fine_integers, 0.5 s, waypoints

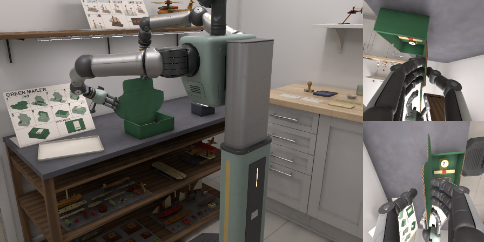R 660 -45 1104, 11 0 -99, -99 1 -11, 27, tips 0 -23 145, 23 22 146, 0 22 146, -23 22 146. L 649 162 975, -5 -85 -53, 100 0 -9, 0, tips 0 11 145, 23 -4 147, 0 -4 147, -23 -6 145. Base. Camera -849 1020 1423, 71 -63 -31, -67 -74 -1
66049,-4521,110410,-21563,21746,-1259,2695,0,-2285,14467,2303,2176,14628,0,2181,14633,-2303,2188,14637,64857,16211,97545,15916,16654,-9772,0,0,1139,14470,2303,-384,14693,0,-439,14673,-2303,-564,14530,0,0,0

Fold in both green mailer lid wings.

65815,-4554,108028,-21562,21733,-1260,1267,0,-1533,14466,2303,1450,14633,0,1407,14638,-2303,1313,14642,64871,16202,97522,15921,16650,-9767,0,0,-74,13919,2303,236,14381,0,366,14308,-2303,-248,14374,-11,-11,3
